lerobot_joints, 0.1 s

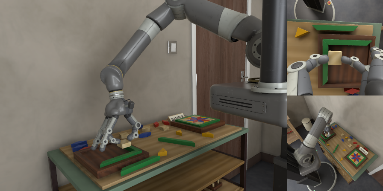R joints -20 53 34 99 -39 57 -56, 382 396 882, -26 -3 -97, -24 97 3, 33, tips 0 -30 158, 30 111 168, 0 27 160, -30 117 164. Torso joints 828. Base. Camera -400 635 1182, 91 -39 -14, -40 -92 -5
{"j1.pos": -20.1, "j2.pos": 52.8, "j3.pos": 34.4, "j4.pos": 98.8, "j5.pos": -38.8, "j6.pos": 57.3, "j7.pos": -55.7, "grip.pos": 22, "thumb_x.pos": 0.0, "thumb_y.pos": -29.7, "thumb_z.pos": 157.8, "index_x.pos": 30.3, "index_y.pos": 110.6, "index_z.pos": 167.9, "middle_x.pos": 0.0, "middle_y.pos": 26.8, "middle_z.pos": 159.7, "ring_x.pos": -30.3, "ring_y.pos": 117.1, "ring_z.pos": 163.6, "t1.pos": 828.2, "forward.pos": 0.0, "left.pos": 0.0, "turn_left.pos": 0.0}

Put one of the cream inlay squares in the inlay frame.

{"j1.pos": -20.5, "j2.pos": 52.6, "j3.pos": 34.5, "j4.pos": 100.7, "j5.pos": -39.0, "j6.pos": 55.8, "j7.pos": -55.1, "grip.pos": 12, "thumb_x.pos": 0.0, "thumb_y.pos": -27.9, "thumb_z.pos": 157.3, "index_x.pos": 30.3, "index_y.pos": 110.9, "index_z.pos": 167.3, "middle_x.pos": 0.0, "middle_y.pos": 24.3, "middle_z.pos": 158.8, "ring_x.pos": -30.3, "ring_y.pos": 117.3, "ring_z.pos": 163.7, "t1.pos": 828.2, "forward.pos": 0.0, "left.pos": 0.0, "turn_left.pos": 0.0}
